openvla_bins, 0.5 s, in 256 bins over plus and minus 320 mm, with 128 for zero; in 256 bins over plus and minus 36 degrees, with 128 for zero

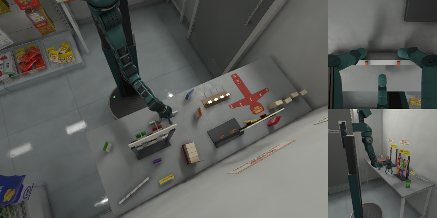R -2 55 1256, -6 34 94, -100 -9 -3, 68, tips 0 -43 152, 36 21 153, -36 21 153. Base. Camera 1226, 7 -35 -94

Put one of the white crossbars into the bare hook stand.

125 122 130 128 128 128 117 128 128 128 128 128 128 128 128 128 128 128 128
